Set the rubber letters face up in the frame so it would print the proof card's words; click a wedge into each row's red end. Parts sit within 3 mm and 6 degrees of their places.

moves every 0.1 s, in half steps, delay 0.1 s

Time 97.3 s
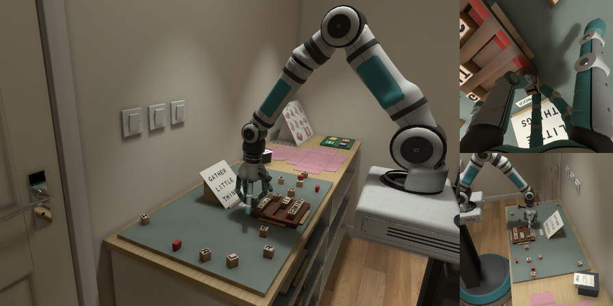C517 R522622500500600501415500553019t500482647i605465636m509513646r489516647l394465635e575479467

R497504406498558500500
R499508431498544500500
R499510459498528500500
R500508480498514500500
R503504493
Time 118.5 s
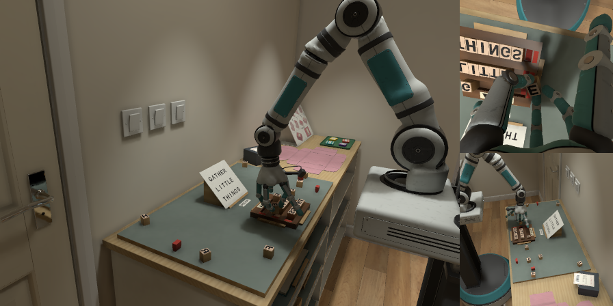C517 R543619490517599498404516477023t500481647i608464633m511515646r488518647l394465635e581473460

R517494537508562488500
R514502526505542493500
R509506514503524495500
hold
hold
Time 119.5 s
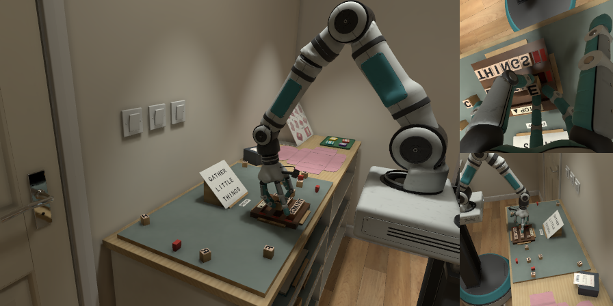C517 R546622497522597494404523518023t500481647i608464633m511515646r488518647l394465635e579477467

R504516501
R500508502503500503500
R498504500503500505500
R502504500506500509500
R506506499507500513500
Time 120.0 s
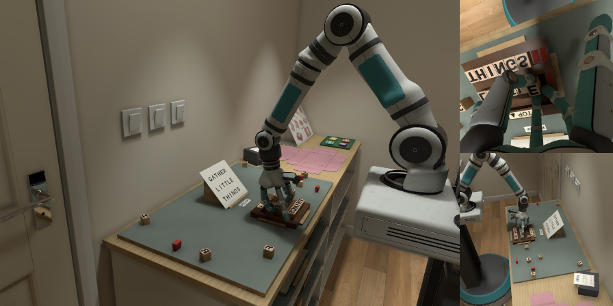C517 R546626498519598496403519518023t500481647i608464633m511515646r488518647l394465635e578478468

R508508498507500513500
R508508498507500511500
R507506503
R505502505
R505500503
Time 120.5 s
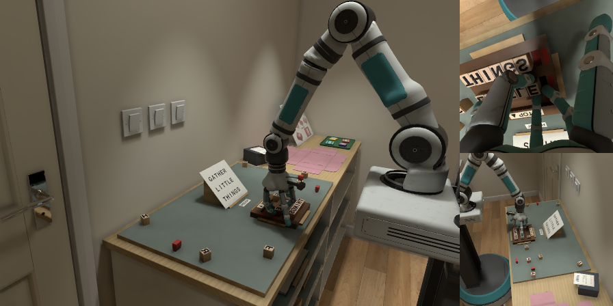C517 R547628498510599501402510518023t500480647i608464633m511515646r488517647l394465635e580476468

hold
Rr500497499l500500501
hold
Rt500502499
R502500502t500501500r500499500l501500500
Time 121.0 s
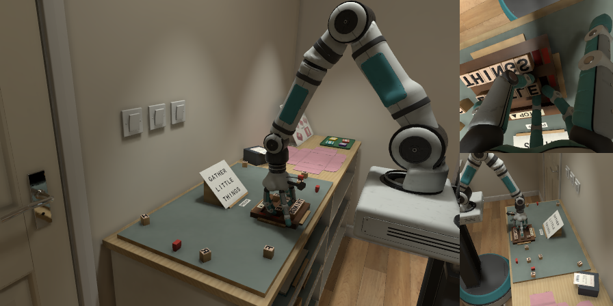C517 R547628498510599501402510518023t500480647i608464633m511515646r488518647l394465635e580477468

Rt500499500r500501500
Rm501501500l501500500
R502496500t500499500r499501500l498499498
R502492500t500499500m501502500r498501500
R502488500t500497500m502503500r497503500l496499496
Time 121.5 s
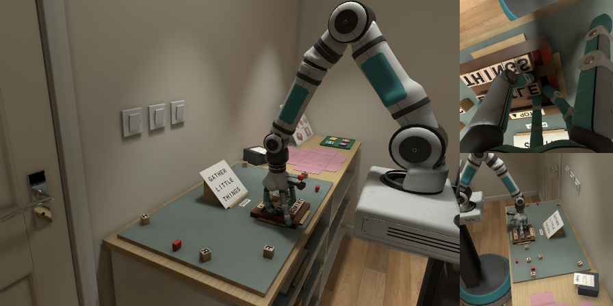C517 R547628498510599501402510518026t500479647i608464633m511515646r488519647l399466639e580476468

R502482502t500493500i501500499m504506501r496505500l493498494
R506476509t500493500i503499497m505507501r496505500l492498493
R517478531498500502500i504499497r498503500l491498493
R530484559499502504500r499501500l492498493
R541492583498504502500
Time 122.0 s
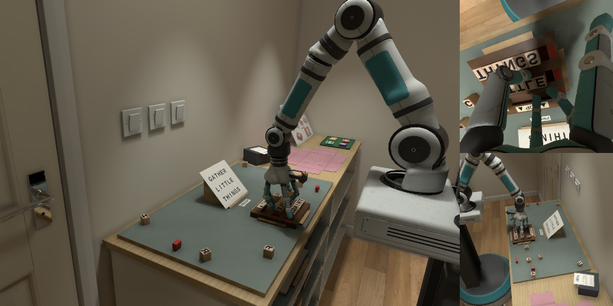C517 R549623503509600501402509518041t500471647i610464632m517523647r483524647l393465635e584474467

R549496598498504502500i502499498
R552498605499504504500
R553498607501506504500i501500499
R552500605501506504500
R550500604501504504500
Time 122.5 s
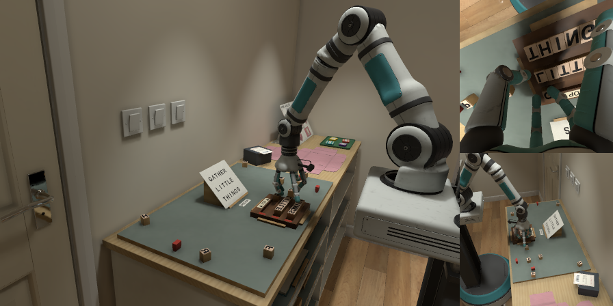C517 R562623530506600499403506523042t500471647i612463630m517523647r483524647l393465634e591477479

R550500604500504502500
R550500604500504502500
R550500604501504504500
R552500603499506504500
R552500603499506504500
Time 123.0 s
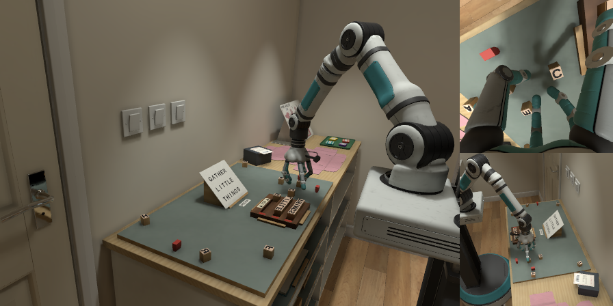C517 R576623559502600497404502527042t500471647i613463629m517523647r483524647l393465634e598485494

R550500604
R550498604500504502500
R549500602501506504500
R548502596501506504500
R542504587500504502500
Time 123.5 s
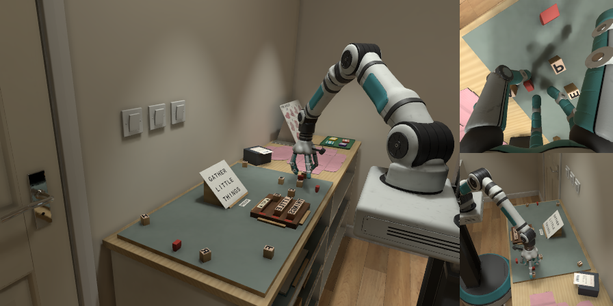C517 R589624588498600496405500531042t500471647i613463629m517523647r483524647l393465634e605499508

R530506561500502502500
R518508533
R507504513
hold
hold
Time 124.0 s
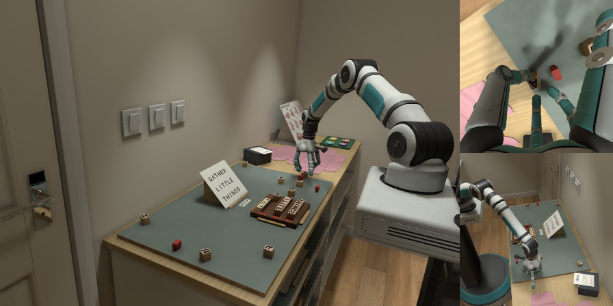C517 R595626600497600495405499533042t500471647i613463629m517523647r483524647l393465634e609511516

hold
hold
hold
R499496494
hold
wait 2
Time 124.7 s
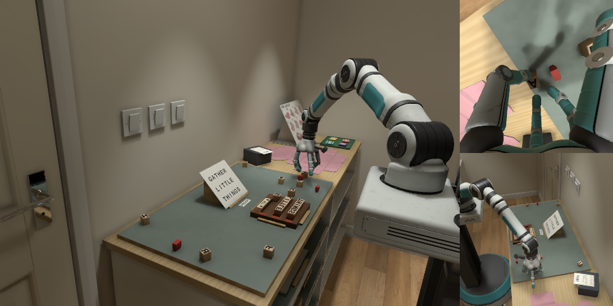C517 R594625599497600496405499533042t500471647i613463629m517523647r483524647l393465634e609510515

R502510498500502500500t500503500m499498500r501498500l494498495
R501522496t500506500m497496500r503496500
R499522496500502500500t500509500m495493500r505493500
R500514498t500510500m493491500r506491500
Rt500506500m496495500
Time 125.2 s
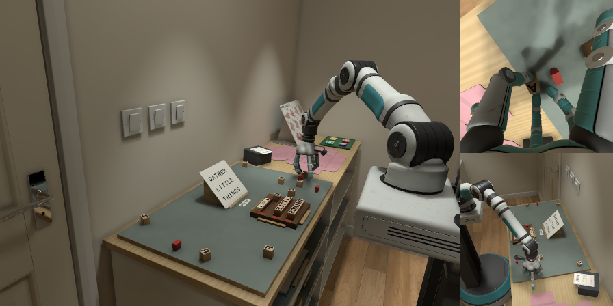C517 R594629599497600495406499534032t500477647i613463629m515520647r486520647l389464631e609512516

Rt500501499m496495499r500499499
R502498498t500504498i499500501m499498499r502496498l499500499
R502496498i497501503m499499499l501500500
R502480498i495502504l501500501
R498462492l501500500
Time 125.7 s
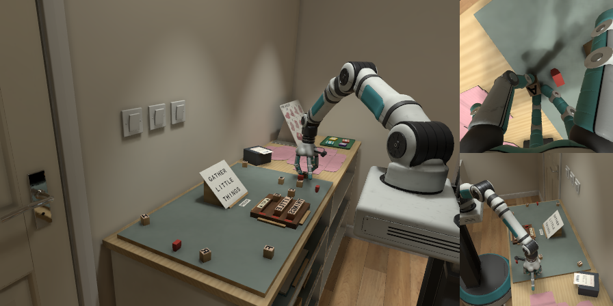C517 R594630599497600496406499534022t500481647i612464630m510513646r488518648l390464632e609513517

R484446473500498500500i496501503l499500499
R468440450500498498500
R452454423499496496500l503501502
R441476402497494497500
R435490394495494497500
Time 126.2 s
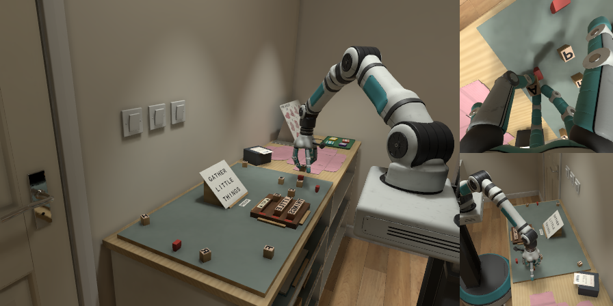C517 R588618589499600496405500532022t500481647i606465634m510513646r488518648l392465633e606499508

R435496394495494495500
R435498394497494495500
R436498396497496497500
R435498394495496497500
R435498394495494497500
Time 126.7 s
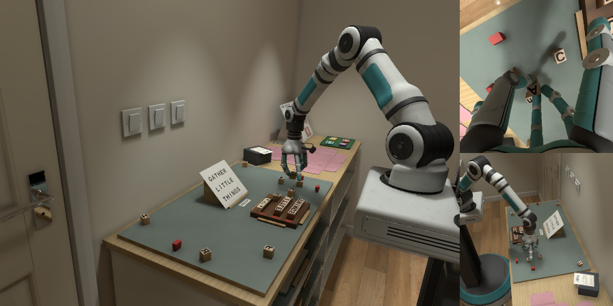C517 R570617561503600493404505527022t500481647i606465635m510513646r488518648l395466635e597486495

R436498396497494497500
R436500397497494497500
R438502399495494497500
R443504408495496497500
R461506435
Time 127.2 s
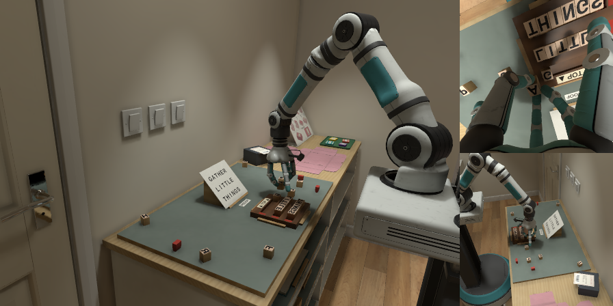C517 R552618532507599491403509522022t500481647i606465635m510513646r488518648l395466635e588480482

R477508462498498498500
R492506483
R499502496
hold
hold
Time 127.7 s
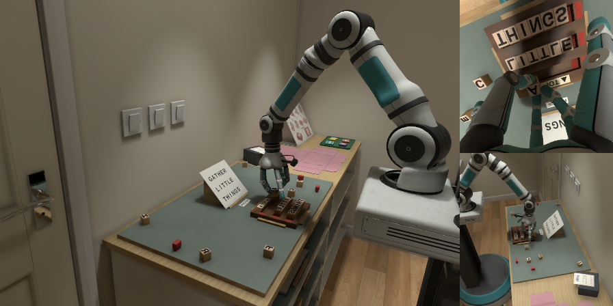C517 R546619522509599489403511520022t500481647i606465635m510513646r488518648l395466635e584480479

hold
hold
R502500502
hold
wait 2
R504514501502498502500
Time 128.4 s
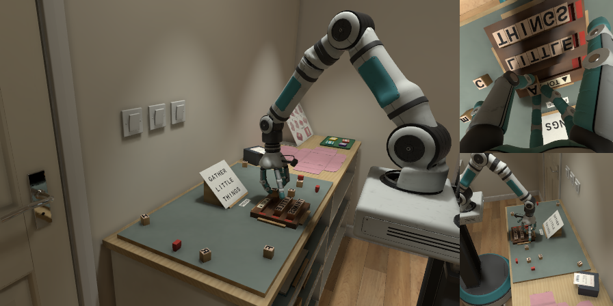C517 R546620523509599489403511520022t500481647i606465635m510513646r488518648l395466635e584480479

R506530501503498503500
R506530501
R504518501500500502500
R500508502503500503500
R500502500503500505500
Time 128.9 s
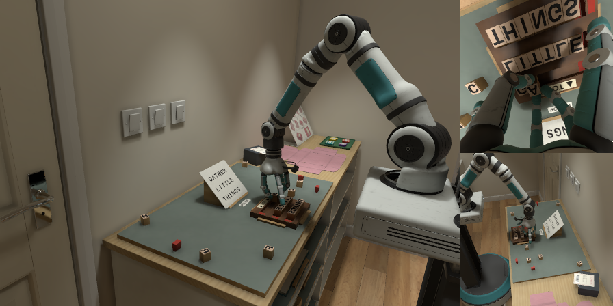C517 R547626523507599490402509519022t500481647i606465635m510513646r488518648l395466635e583482481

R502504500506500509500
R505508497507500513500
R506508499507500513500
R506508501507500511500
R506506501
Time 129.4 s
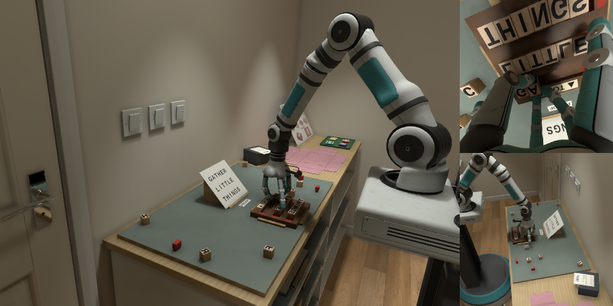C517 R547628523498600496402499519022t500481647i606465635m510513646r488518648l395466635e584481481

R504502501
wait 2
Rt500501500r501497499
R502502502t500499500r500499500
R502500500m500501500r500501500
R502498500t500499500m501501500r499501500
R502492500t500499500m501501500r499501500
R502486500t500498500m501502500r499501500
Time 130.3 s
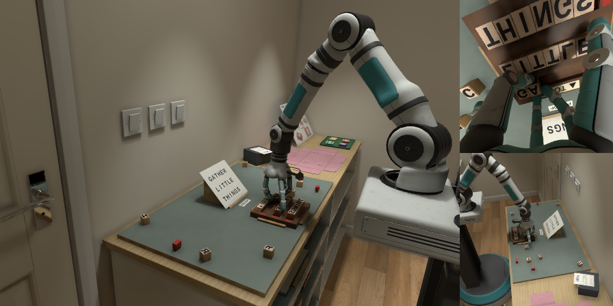C517 R548628523497600497402497520023t500480647i606465635m510514646r488519648l395466635e585481481

R502472500t500495500m503504500r497504500
R502460500t500493499i503499497m505507500r495505499l496499497
R502454500t500493499i505498496m506508500l495498496
R502458500i505498496r497502499l494498496
R502474500i504499497m502503501
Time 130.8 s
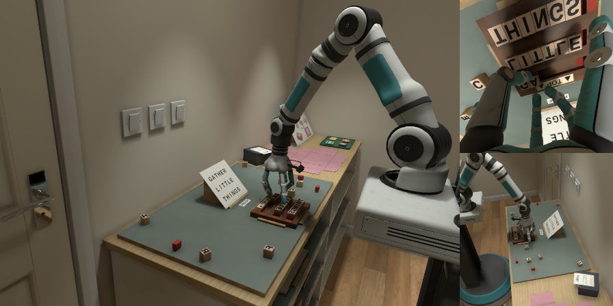C517 R548620523497600497402497520038t500473647i608465633m515520646r484523647l392465633e588477477

R502490500m501501501l498499498
Ri501500499
Rl498499498
Rl497499497 B500499500
B500493500
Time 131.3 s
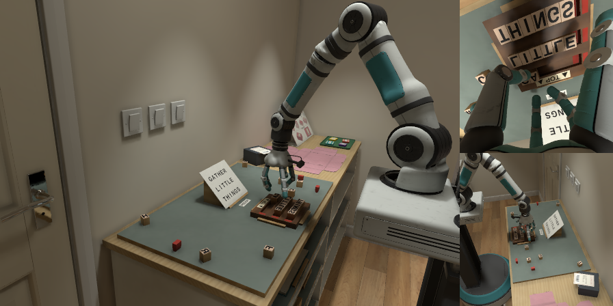C517 R548617523497600497402497520042t500471647i612463630m517523647r483524647l389464631e590475475

Rl499500499 B499482500
Rl499500499 B499469500
B499457500
Rl498499498 B498448501
B498442501
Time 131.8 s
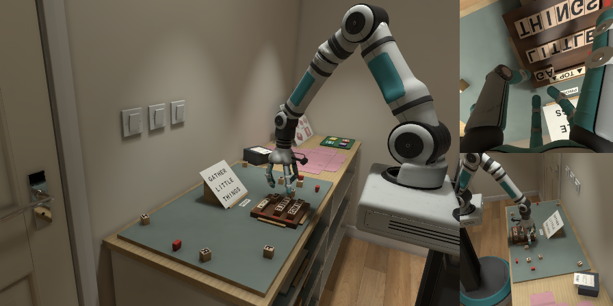C517 R554617534497600497402497520042t500471647i613463629m517523647r483524647l389464631e596475486

B498438500
Rl499500499 B498438500
B498440500
B498445500
B498453500
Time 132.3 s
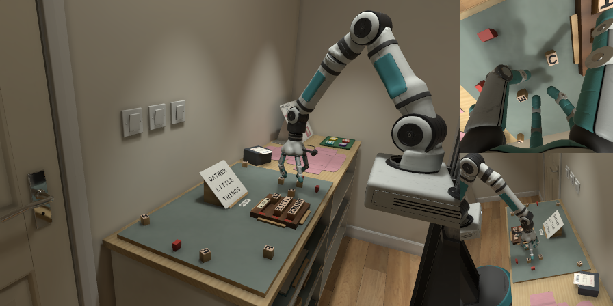C517 R571617562497600497402497519042t500471647i613463629m517523647r483524647l388464630e613475514

Rl498499498 B499463501
B499474501
B500487500
Rl499500499
hold
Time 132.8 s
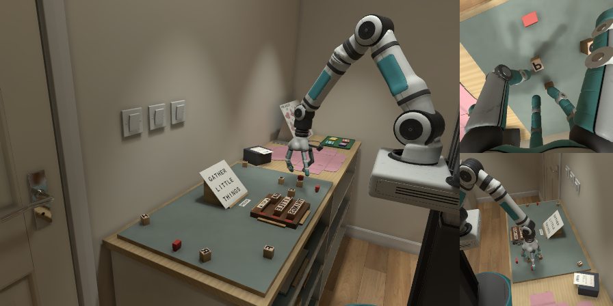C517 R580617578497600496402497519042t500471647i613463629m517523647r483524647l387463629e622475529

hold
hold
hold
hold
hold
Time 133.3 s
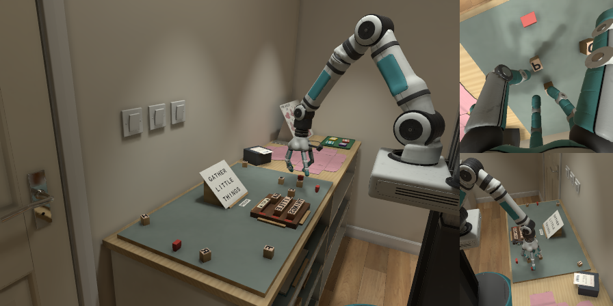C517 R580617577497600497402497519042t500471647i613463629m517523647r483524647l389464631e622475529

R500498500
R492500510500506500500
R480502521500514502500
R460504542500526502500
R440504561500538502500
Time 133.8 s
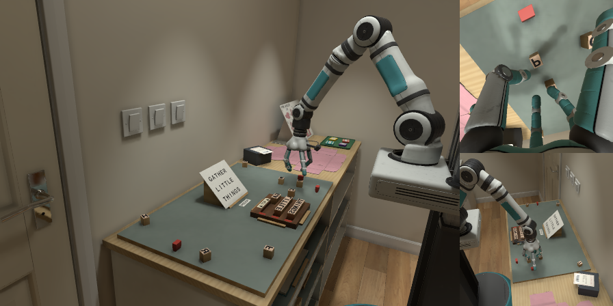C517 R578618580496600497403497524042t500471647i613463629m517523647r483524647l389464631e621477531

R427506576499548504500
R420508581499552506500
R418508584499554506500
R416506584499554504500
R416506584499552504500
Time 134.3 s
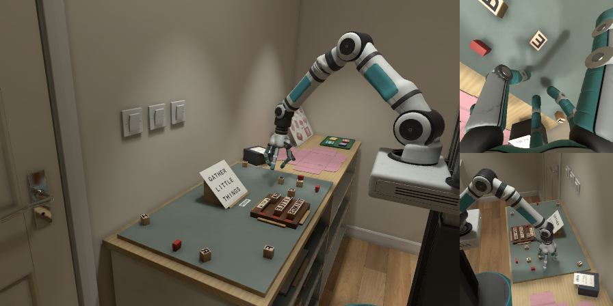C517 R557620600492600498423495563042t500471647i613463629m517523647r483524647l389464631e611490542

R416508584499552506500
R420508581499552506500
R423506579497548507500
R433506568497542507500
R445506557499536506500
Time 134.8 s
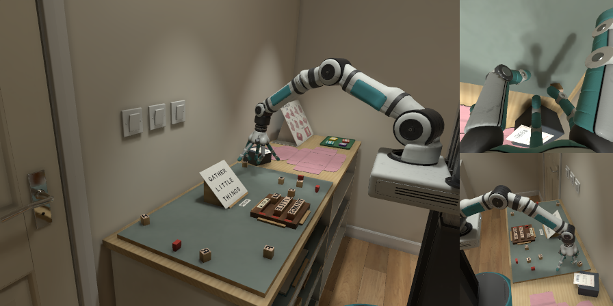C517 R537622620489599500458495591042t500471647i613463629m517523647r483524647l389464631e601513553

R454506549499530506500
R467508536499522504500
R480512521500514502500
R490506508
hold
